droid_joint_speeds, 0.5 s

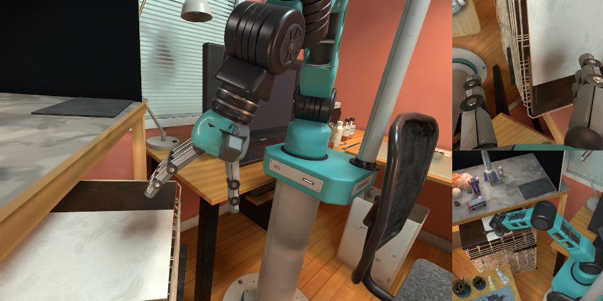R joints -22 38 93 18 37 41, 569 135 229, 27 -16 -95, 81 -50 32, 106, tips 0 -64 122, 19 63 124, 0 63 123, -19 63 123. Camera 735 373 405, -63 -69 -34, -76 65 9

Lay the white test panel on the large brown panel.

done
